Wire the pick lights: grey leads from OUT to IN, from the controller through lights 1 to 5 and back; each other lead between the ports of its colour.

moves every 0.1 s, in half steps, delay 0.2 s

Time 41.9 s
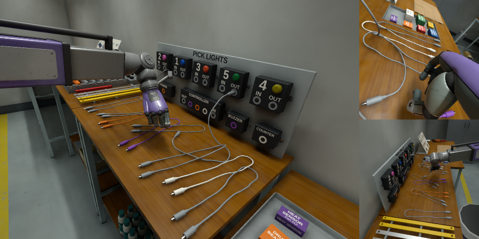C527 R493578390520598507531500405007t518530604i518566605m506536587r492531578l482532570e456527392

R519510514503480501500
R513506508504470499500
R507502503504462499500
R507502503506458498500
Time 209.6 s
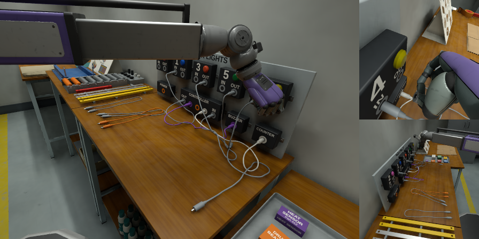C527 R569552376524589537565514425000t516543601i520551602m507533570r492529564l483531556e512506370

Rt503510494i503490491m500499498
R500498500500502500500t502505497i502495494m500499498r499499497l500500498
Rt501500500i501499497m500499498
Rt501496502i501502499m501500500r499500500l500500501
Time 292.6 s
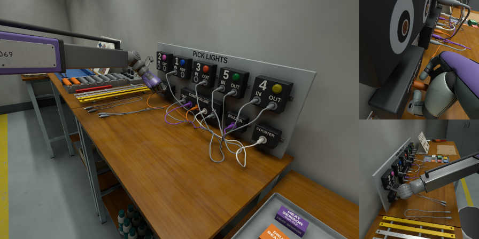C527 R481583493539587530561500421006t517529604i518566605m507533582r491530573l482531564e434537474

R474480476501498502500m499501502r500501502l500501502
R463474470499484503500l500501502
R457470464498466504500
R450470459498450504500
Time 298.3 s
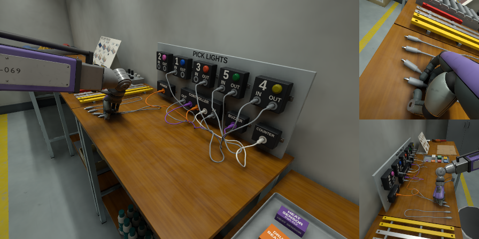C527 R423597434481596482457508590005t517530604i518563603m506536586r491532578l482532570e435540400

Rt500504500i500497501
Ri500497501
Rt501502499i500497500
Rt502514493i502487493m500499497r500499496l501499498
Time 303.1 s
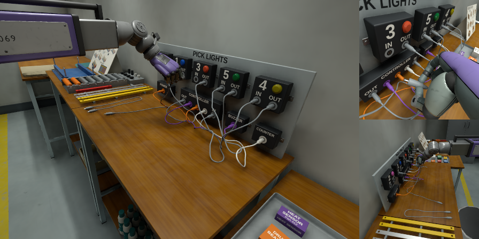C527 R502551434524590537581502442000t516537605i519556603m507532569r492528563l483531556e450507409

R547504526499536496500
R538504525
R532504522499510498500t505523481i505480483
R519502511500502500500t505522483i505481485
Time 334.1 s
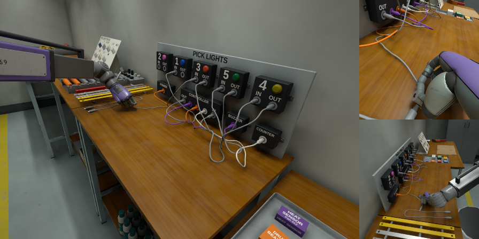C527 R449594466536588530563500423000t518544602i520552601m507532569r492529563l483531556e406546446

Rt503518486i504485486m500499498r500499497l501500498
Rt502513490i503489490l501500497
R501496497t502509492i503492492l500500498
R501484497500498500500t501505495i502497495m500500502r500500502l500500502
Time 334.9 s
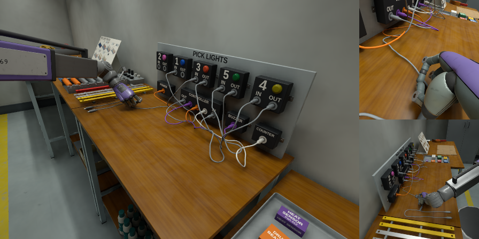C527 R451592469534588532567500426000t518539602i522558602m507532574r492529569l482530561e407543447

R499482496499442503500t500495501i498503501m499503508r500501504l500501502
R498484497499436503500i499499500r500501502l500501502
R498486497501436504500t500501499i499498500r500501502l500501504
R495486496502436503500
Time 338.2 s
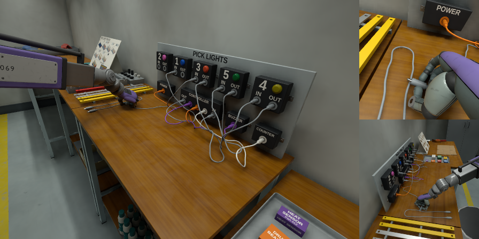C527 R438597474477590537590505543000t518537603i519560602m506536585r491531578l482532569e418545418

Rt503525482i504478483m500498496r500499496l501499496
Rm500499496r500499496l501500496
Rt503526481m500499496r500499496l501500496
Rm500499496r500499496l501500496
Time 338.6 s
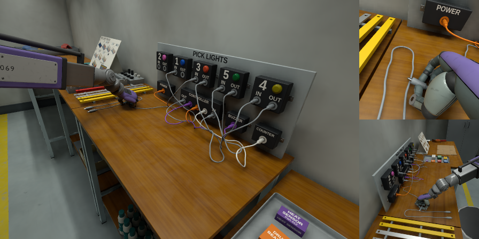C527 R438597474477590536590505543000t519538603i520558602m506533580r492530573l483531564e418545418

Rt503526480i505478483m500499496r500499496l501500496
Rm501499496r500499496
Rm501499496r500499496l500500497
Rm500500496r500500496
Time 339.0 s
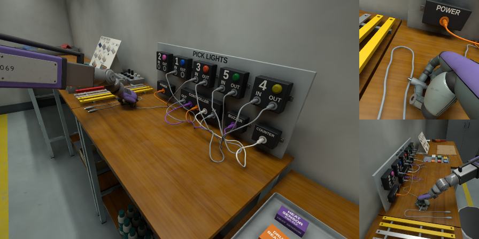C527 R438597474477590536590505543000t519538604i519558602m507532575r492529568l484531559e418545418

hold
hold
R503490501m500500498r500500497
R503470501
R502442499498512501500
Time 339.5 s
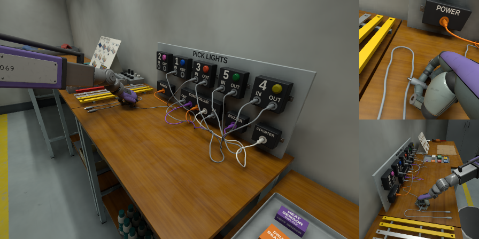C527 R438596474477590536590505543000t518538604i519558602m507532571r492528565l483531557e418544418

R501420497499524503500t504526477
R499402498499538506500
R499394498500548507500
R499390498500556507500
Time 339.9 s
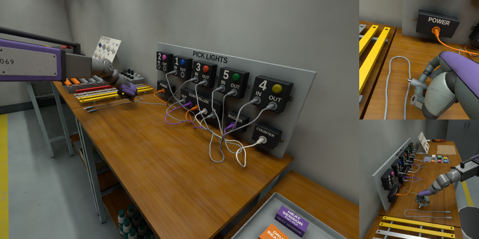C527 R439583474481590538595507530000t517538605i519558602m507532570r492528564l483531556e415533420

R505394497501560509500
R512398497501562509500
R525406498503560508500
R545420496503560508500
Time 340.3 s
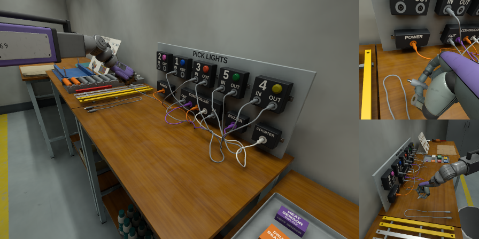C527 R440563474491589544599513493000t517538605i519558602m507532570r492528564l483531556e410515426

R567440496504560507500
R586464502504560507500
R595484516504560507500
R592496529504554507500
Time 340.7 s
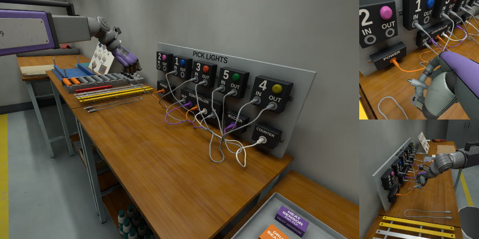C527 R452551474505588547588519455000t517538605i519558602m507532570r492528564l483531556e416504436

R585504539505548504500t506526476
R571506541504540502500
R560506539504530502500
R546504532503518501500
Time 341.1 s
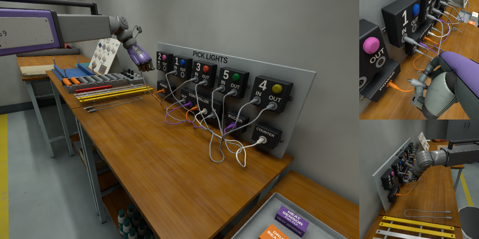C527 R468551481518587546568523430000t517538605i519558602m507532570r492528564l483531556e429504452

R533504524
R518502512
hold
hold
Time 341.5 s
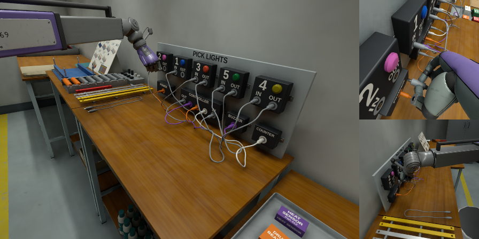C527 R476552487521587545562524425000t517538605i519558602m507532570r492528564l483531556e436505459

hold
R505494504498498501500
R511492509498496504500
R512492511i505479483
R512494507
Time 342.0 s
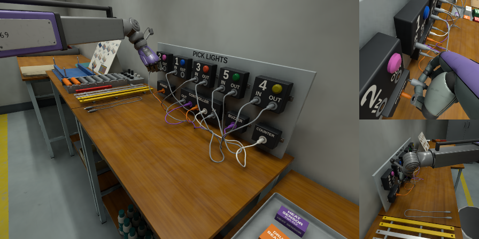C527 R476552487521587545562524425000t517538605i519558602m507532570r492528564l483531556e437504460

R508496504
R508496504
R507498503
R506498501
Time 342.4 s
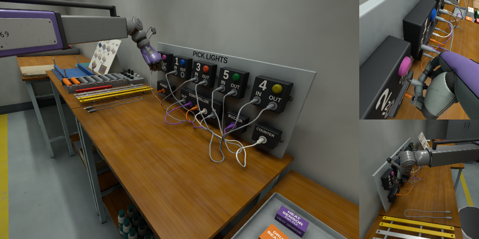C527 R478552489519587545563524426000t518538605i519558602m507532570r492528564l483531556e439503462

R504498499
hold
hold
hold
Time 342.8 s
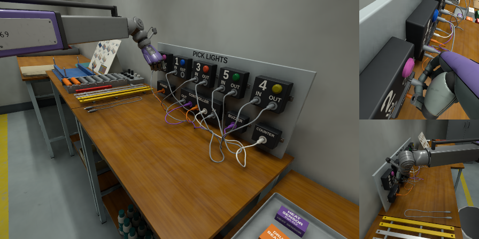C527 R479552490519587545563524426000t517538605i519558602m507532570r492528564l483531556e440504463

R503498501
R506498501
R509498503
R512500507
R514500510
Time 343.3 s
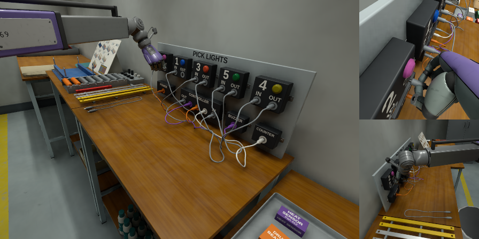C527 R480552490519587545563524426000t517538605i519558602m507532570r492528564l483531556e440504463

R517500510
R517502510
R515502512t506525478i505478482
hold
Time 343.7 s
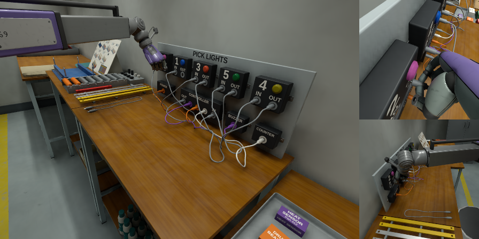C527 R481551491519587545563524426000t516538605i519558602m507532570r492528564l483531556e442504464

hold
R504500502
R498498497
R497498495
R497496495
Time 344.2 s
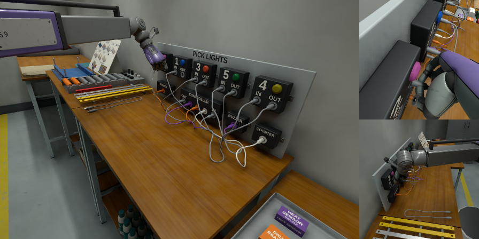C527 R481551491520587545562524426000t516538604i519558602m507532570r492528564l483531556e442504464

hold
R498496497
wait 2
R501498497
R502498499t504521484i504483487
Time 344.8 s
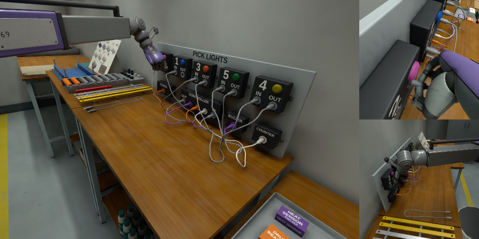C527 R481551491519587545563524426000t517538605i520558602m507532570r492528564l483531556e441503464

Rt501508495i501494496r500500499
R502498499t500499500i500501500r500501500
Rr499500500
Rr500500499
Rt500499499i500501500r500500499
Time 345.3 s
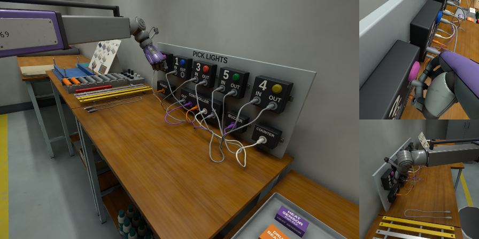C527 R481551491519587545563524426000t516537605i519560603m507532570r492529565l483531556e442503464

Rt501497501i500502501
Rt500493500i499506501m500501505r500500503l500499504
Rt501492500i499507502m500502510r500501507l500500505
Rt501496500i499505502m500502511r500501505l499501509
Rt501500499i499501501m499503510r499503506l500501506
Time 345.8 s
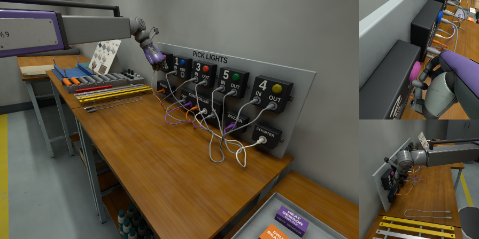C527 R481552491519587545563524426004t516530605i519565604m507533574r492528568l483530559e442503464

Rm499502507r499502505l500500506
R498496497m500501503l500500505
R488488486i500499500m500501503r500501503l500501506
R477480472500496500500r500500502l500502504
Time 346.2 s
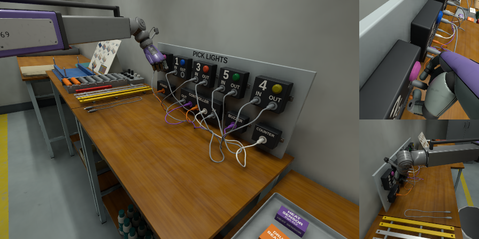C527 R481552491519587545563524426006t517530604i518566605m506535585r491531575l482531567e442503464

R467476462500484500500r500500502l500501502
R461478456497466499500l500501501
R453484455497450499500
R447492454497440499500
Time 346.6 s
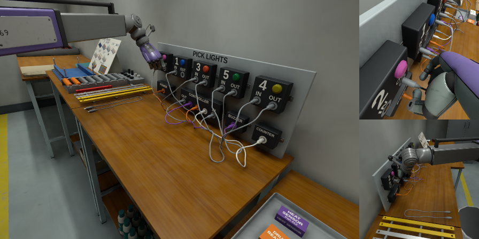C527 R475548486515588546570524433006t517530604i518566605m506536586r491531578l482532570e437501456

R445500455497436499500
R448508458496434498500
R449514464498432497500
R452518468498434497500
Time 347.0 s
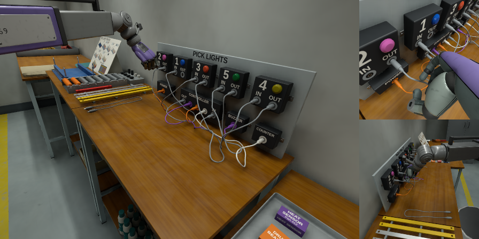C527 R464548478496589546592522466006t517530604i518566605m506536586r491531578l482532570e430501437

R454520471498434497500
R455522473499434498500
R459524475499432498500
R460524476499432498500
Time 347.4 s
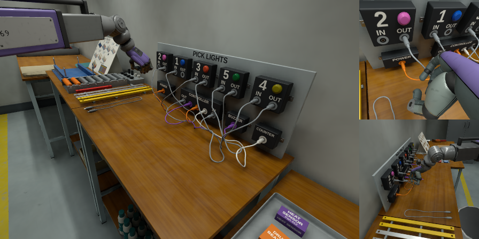C527 R454552472479590539598519509006t517530604i518566605m506536586r491531578l482532570e428505423

R458526477499432496500
R458526477499432496500
R458524477501432497500
R459524479501432497500
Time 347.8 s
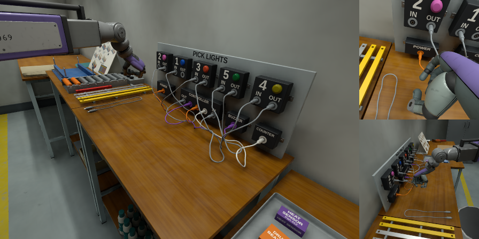C527 R446558468467591526585517551006t517530604i518566605m506536586r491531578l482532570e430509415

R458524477501432497500
R458524477501432497500
R458524477502432499500
R458526477502432499500
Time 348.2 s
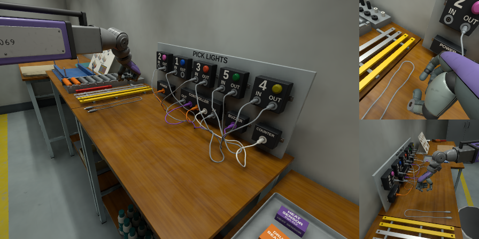C527 R438563463461592509555515583006t517530604i518566605m506536586r491531578l482532570e433513411

R457526479502432499500
R457526479502432499500
R454528478502432499500
R451530478502432499500
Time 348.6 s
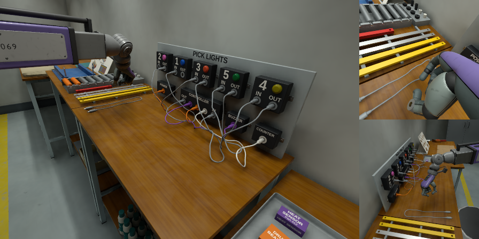C527 R429568459462592493514513598006t517530604i518566605m506536586r491531578l482532570e435518412

R450528476503432501500
R449530474503432501500
R446530474503434501500
R443532473503436501500
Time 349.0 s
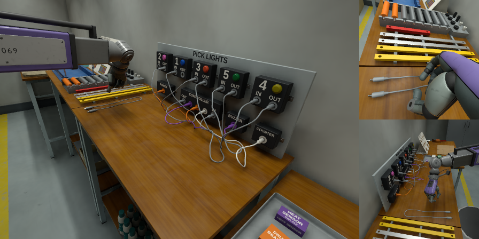C527 R420574454469593480470511595006t517530604i518566605m506536586r491531578l482532570e435523417

R446530474503442501500
R452528475501450502500
R455526477500466500500
R461522478500480500500
